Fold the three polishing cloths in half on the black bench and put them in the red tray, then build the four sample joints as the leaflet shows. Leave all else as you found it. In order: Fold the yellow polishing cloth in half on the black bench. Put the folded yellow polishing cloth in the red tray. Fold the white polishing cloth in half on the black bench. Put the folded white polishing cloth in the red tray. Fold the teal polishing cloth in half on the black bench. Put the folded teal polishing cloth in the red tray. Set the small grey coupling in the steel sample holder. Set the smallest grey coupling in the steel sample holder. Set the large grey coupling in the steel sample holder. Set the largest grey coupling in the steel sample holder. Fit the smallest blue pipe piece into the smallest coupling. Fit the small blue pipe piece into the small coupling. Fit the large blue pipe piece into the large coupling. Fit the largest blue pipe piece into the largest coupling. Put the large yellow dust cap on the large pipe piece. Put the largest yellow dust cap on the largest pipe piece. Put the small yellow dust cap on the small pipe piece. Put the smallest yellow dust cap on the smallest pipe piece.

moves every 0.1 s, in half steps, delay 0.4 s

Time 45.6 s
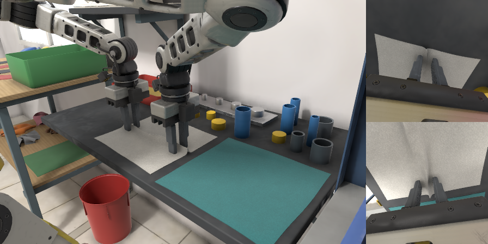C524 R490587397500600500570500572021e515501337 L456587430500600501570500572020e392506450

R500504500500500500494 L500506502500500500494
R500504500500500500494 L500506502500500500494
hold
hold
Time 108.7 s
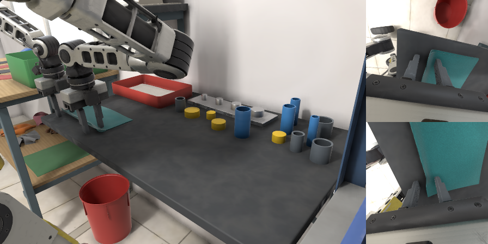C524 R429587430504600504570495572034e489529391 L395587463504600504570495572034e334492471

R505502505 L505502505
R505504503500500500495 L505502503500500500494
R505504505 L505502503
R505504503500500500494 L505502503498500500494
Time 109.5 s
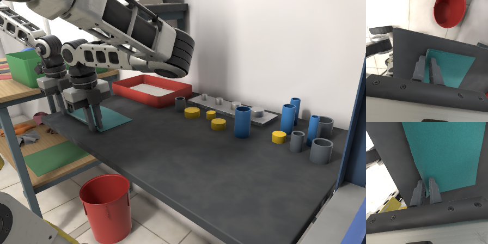C524 R430587432504600504569494572006e489529392 L396587465504600504570494572004e335492471

R505504503500500500490
hold
R504504501
hold
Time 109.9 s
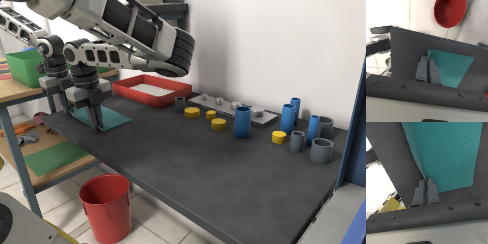C524 R431587433503600504569495572006e489529392 L397587466503600503570495572004e336492471

R505502503 L503500504
R507492507502500498500 L505490507504500497500
R512480510505500495500 L510478511505500495500
R512472510507502493500 L510470511505500495500
R512470510505502493500 L508470511505500495500
R508470513505500495500 L508470513505500493500
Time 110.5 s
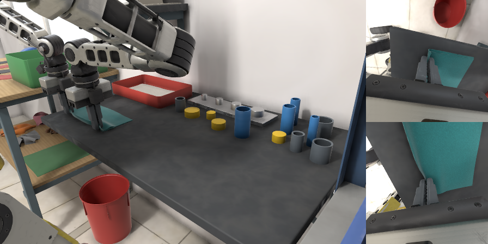C524 R431587433503600504569495572003e490528392 L397587466503600503570495572003e336492471

R510470513507500493500 L510470513507500493500
R515464520510500488500 L517464520513500490500
R520458527516500485500 L522460527516500485500
R523458531518500483500 L523458531518500483500
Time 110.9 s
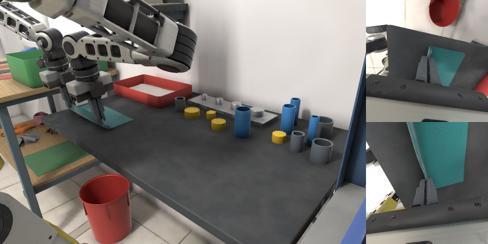C524 R433582435507599508570489571002e490526393 L399582468507599507569490571003e334489471

R525458532517500481500 L523456533517500481500e485478496
R523458533519500481500 L525456530517500481500e485482496
R523458531519500481500 L523458531520500483500
R523456531517500481500 L523458531520500483500
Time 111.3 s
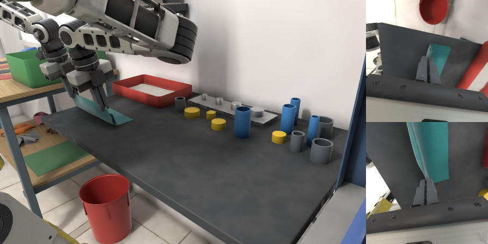C524 R436574439515598515568479570002e491522395 L402574472515598516568479570003e331485470

R523456533518500483500 L525456532517500481500
R526468534518500483500 L526466534517500481500
R526478534518500483500 L526478534518500483500
R526480534518500483500 L526484534516500483500
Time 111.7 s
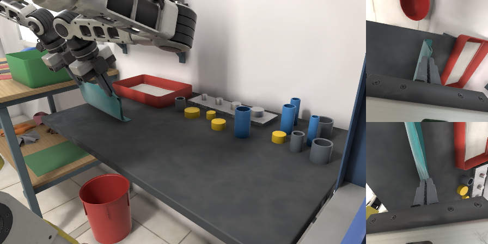C524 R441565446528592529564460566002e491517399 L407565479527592529564460566003e328482469

R526480534518500483500 L526482536516500483500
R526482536516500483500 L524480537518500483500
R526482536516500483500 L526480534518500483500e504508501
R526482534518498483500 L526482534518500483500e504512501
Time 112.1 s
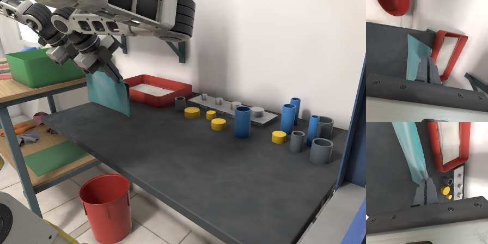C524 R447557453539583540558444559002e491512401 L413557486539583540558444559003e325483469

R523482533516498485500 L525482532516500485500
R515488520509500491500 L513490520509500491500
L505494507
hold
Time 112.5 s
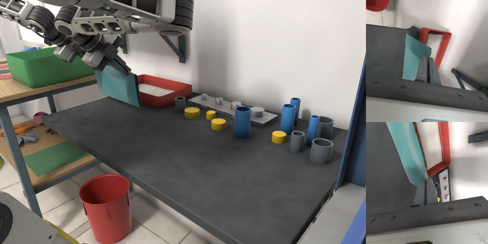C524 R452553461549572549550431552002e490509403 L418553494548572550550431552003e325485469

R500500500502500500500
hold
hold
hold
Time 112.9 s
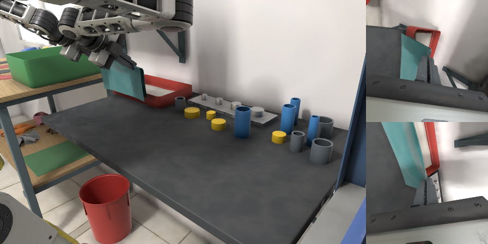C524 R456551466553564555545424546002e490508403 L421551499553564555545424546003e325488469

hold
hold
hold
hold
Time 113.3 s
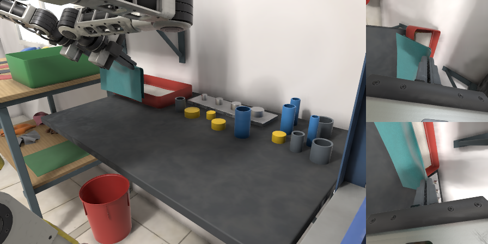C524 R456550466554564555545423546002e490508403 L422551499553564555545423546003e326488469

hold
hold
hold
hold
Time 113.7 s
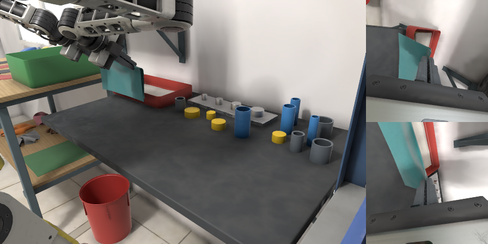C524 R456551466553564555545423546002e490508403 L422551499553564555545424546003e326488469

hold
hold
hold
hold
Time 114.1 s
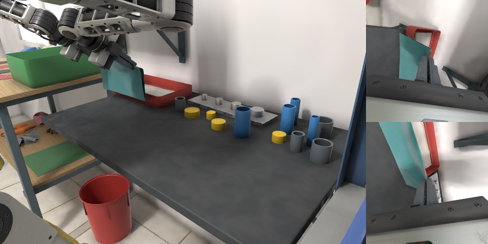C524 R456551466553564555545423546002e490508403 L422551499553564555545424546003e326488469

hold
hold
hold
hold
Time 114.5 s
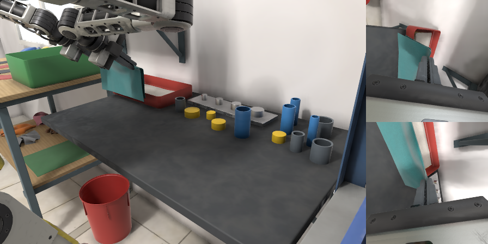C524 R456551466553564555545423546002e490508403 L422551499553564555545424546003e326488469

hold
hold
hold
hold
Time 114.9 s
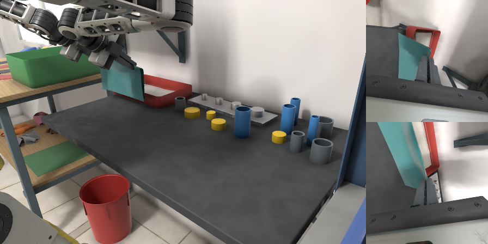C524 R456551466553564555545423546002e490508403 L422551499553564555545424546003e326488469

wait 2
R515496516503500495500e504488501 L516496514504500497500
R531490530507500493500 L531490530507500493500
R538488536511500490500 L538488536509500493500
R536488537511500490500 L536488537509500493500
R536492537511500490500 L536492537509500493500
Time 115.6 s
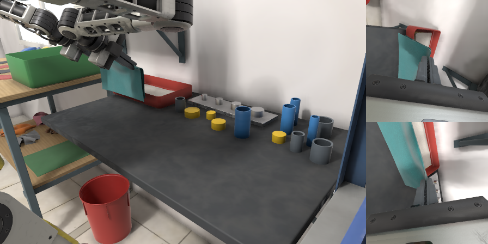C524 R457550467554563556544422545002e491507403 L423550500554563555544423546003e327488469

R536498537511500490500 L536496537507500493500
R538502536511500490500 L536502537507500493500
R536502537509500491500 L536502537507500493500e531516501
R534506535507500493500 L534506533505500495500e533508501
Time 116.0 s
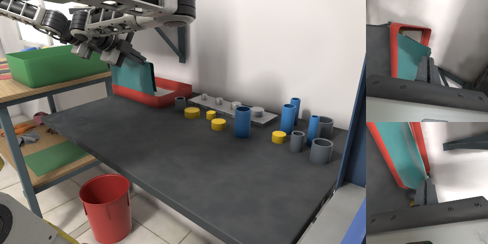C524 R464548474558556560539417540002e492506403 L430548507557558559540418541003e331490470

R531508532507498495500 L532508533503500495500
R531510530505498495500e498498502 L531510532
R531510532505500495500 L531510532502500498500
R529512532505500495500 L529512532504500497500
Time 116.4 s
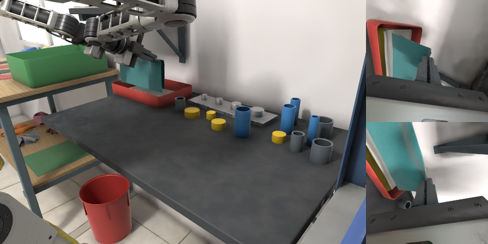C524 R472548482562547563533412534002e492505403 L438548515559552561536415537003e338493471

R529514530503500495500 L529512532
R527510528 L529510528
R526510526502500498500 L526510524
R524512525 L524512523
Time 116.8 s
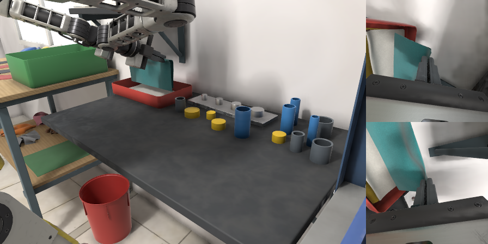C524 R478551489563542565530409530002e491506403 L444551522561550562535413536003e346495471

R522514521 L522512521
R509518509498500502500 L510516511498500502500
R495520497493500507500 L495522497495500505500
R486522490488500512500 L488524488493500507500
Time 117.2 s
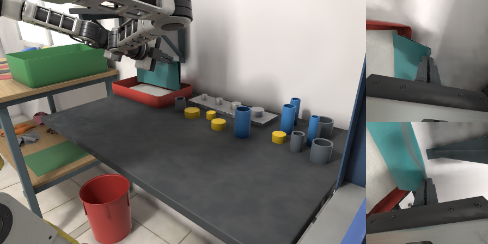C524 R484553495564540565528408529002e490507404 L450553528561549563534413535003e354498470

R486522486486500514500 L486522486491500509500
R487522484484500517500 L486520486489500510500
R485520484484500517500 L485520484489500510500
R486520486484500515500e504492499 L485520484489500510500e506478499
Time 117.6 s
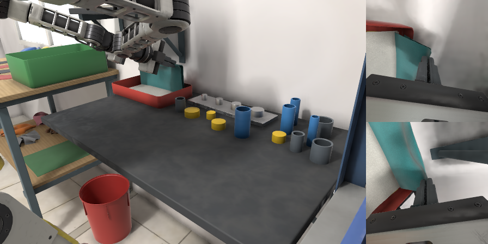C524 R485557496563544564531410532002e489509405 L452557529560552561536415537003e359500468

R485522484484500515500 L484522486489500510500e508480501
R485522484486500514500 L483522484490500512500
R483524484486500514500 L483524482488500514500
R483526482486500512500 L485524482486500514500e504498499
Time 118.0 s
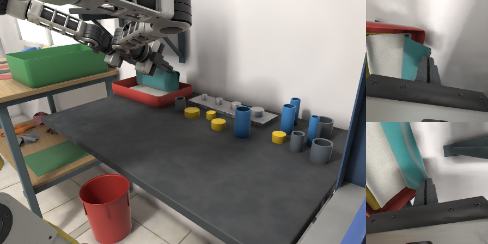C524 R482562493557558558541419542002e489509404 L448562526556560557542420543003e359497469

R483526482486500512500 L483526482486500512500
R483526482486500514500 L481528483486500512500
R483524484488500514500 L483524482486500514500
R485522484488500514500 L485522484488500514500
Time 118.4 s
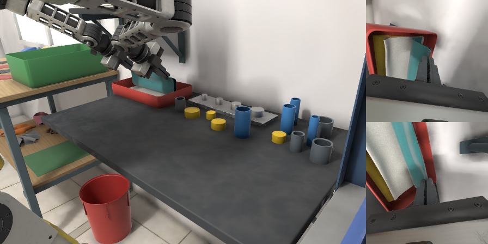C524 R479567490550570551549428550002e490508404 L445567522550570552549428550003e360493469

R488522486486500512500 L486522486488500512500
R488520486486500512500 L486522488486500512500
R485520484486500514500 L486518486486500514500
R485518484486500514500 L486518486488500514500
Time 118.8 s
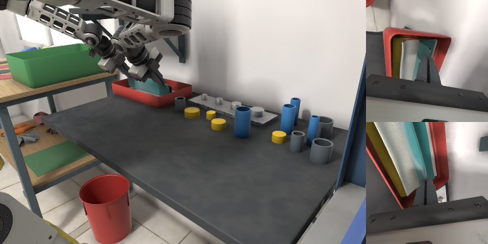C524 R475572486543579544555439556002e490510403 L442572519543579544555439557003e361493469

R488518486488500512500 L488518486488500512500
R491512493493500507500 L493512491491500507500
hold
hold
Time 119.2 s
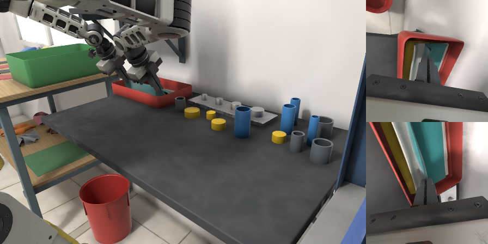C524 R472577483534587536561451562002e489511403 L438576516535587536561450562003e362495468

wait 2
R500496500500500500510 L500498500500500500508
R500496500500500500520 L500496500500500500519
R500494500 L500494500
R500494500 L500494500
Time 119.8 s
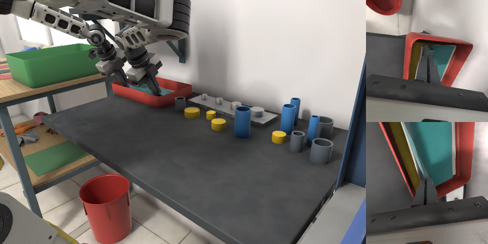C524 R471579481530590532563456564002e489512403 L437579514531590531563456564003e363496468

R500494500 L500494500
R500492498 L498490500
R495482495503500495500 L495482497505500495500
R493474491509500491503 L491476491509500493503
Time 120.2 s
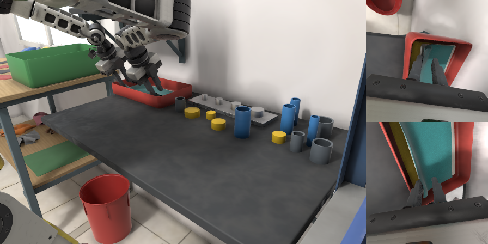C524 R471578481531590532563456564022e489512403 L437578514531590531563456564022e363496468

R490472489511500490500 L488472490509500491500
R488472488509500493508 L488472486509500491507
R476476477e508486499 L478476475503500495500
R466478465498500500507 L466478465498500502506
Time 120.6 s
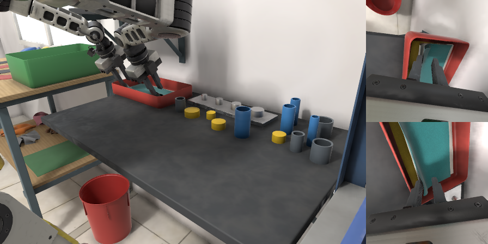C524 R470575481531589533562455564022e490511403 L437575514532589533562454564022e361494469

R461480460494500503500 L459480460497500505500
R459482460495500505507 L459482460495500505507
R459482460495500505500 L459482460495500505500
R462484462495500505500 L462484462495500505500e460486500
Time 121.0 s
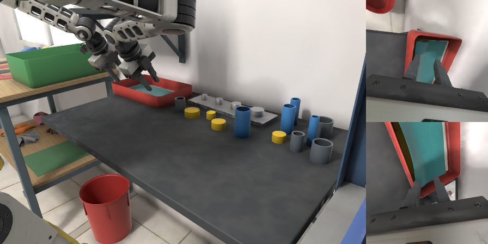C524 R467570478536585538559447561031e492509402 L433570510537585537559448561032e354487470

R476488477 L478490475e474496500
L493496491e488500500
R500500500
hold
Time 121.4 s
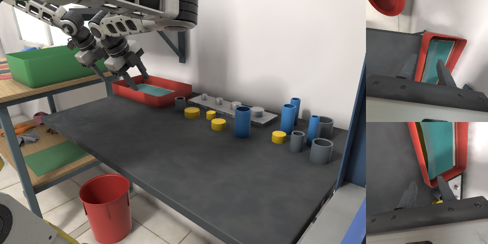C524 R459565469534587535561451563045e493508401 L425565502534587535561451562045e345480471

hold
Re497526492
Re492554485
Re485568480
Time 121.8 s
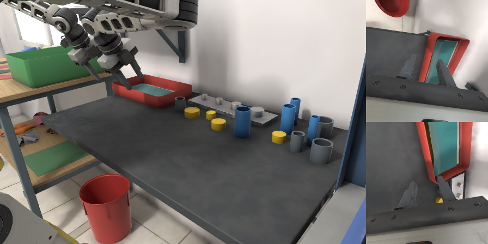C524 R456564466533588534561453564045e493507401 L422564498533588534562453563045e341480471

Re479568481
Re475564482
Re471562482
Re465560483
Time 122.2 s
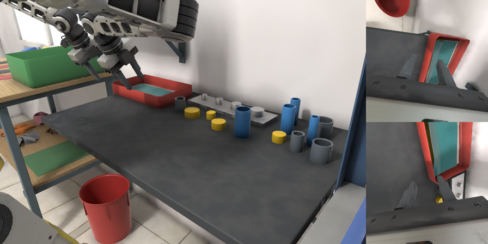C524 R456564466533588534561453564045e492513400 L422564498533588534562453563045e341480471

Re461558482
Re459554484
hold
Re487514496
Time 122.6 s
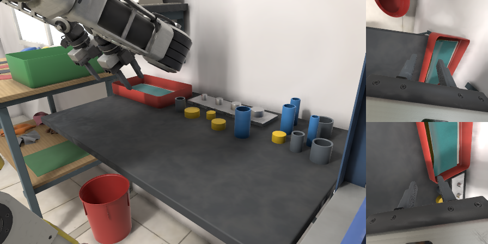C524 R456564466532588534561453564045e487527396 L422564498533588534562453563045e341480471

hold
hold
R502500500500504500500
R510502498505514505500
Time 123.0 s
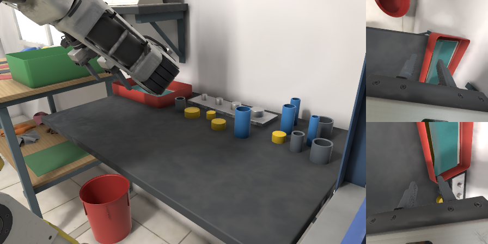C524 R456564466533588534561453564045e480537392 L422564498533588534562453563045e341480471

R520502497507526509500
R526504496508530511500
R526504496508532513500
R526504496510532513500
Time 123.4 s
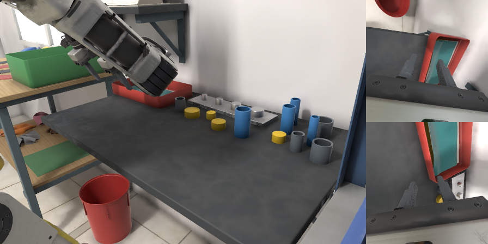C524 R456564466533588533563453562045e479538392 L422564498533588534562453563045e341480471

R526504496510532511500
R526502496510532511500
R526502496508532511500
R526502496508530511500
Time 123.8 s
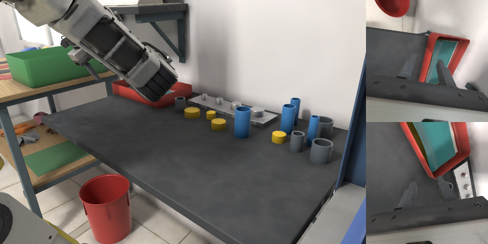C524 R461565465532589532579456543045e479540390 L422564498533588534562453563045e341480471

R526502496510530513500
R526504496510532513500
R526504496510532511500
R524504496508532511500
